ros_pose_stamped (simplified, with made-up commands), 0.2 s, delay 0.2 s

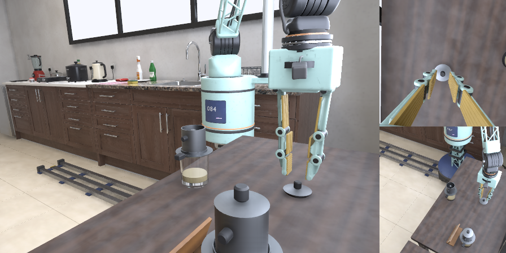R 730 574 66, 0 0 -100, -1 -100 0, 36. Camera 1292 713 288, -77 -59 -23, -60 80 -4
pose: {position: {x: 0.7299, y: 0.5739, z: 0.0664}, orientation: {x: 1.000, y: -0.004, z: 0.000, w: 0.000}}
gripper: {position: 0.0360}

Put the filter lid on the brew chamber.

pose: {position: {x: 0.7299, y: 0.5739, z: 0.0447}, orientation: {x: 1.000, y: -0.004, z: -0.001, w: 0.000}}
gripper: {position: 0.0100}
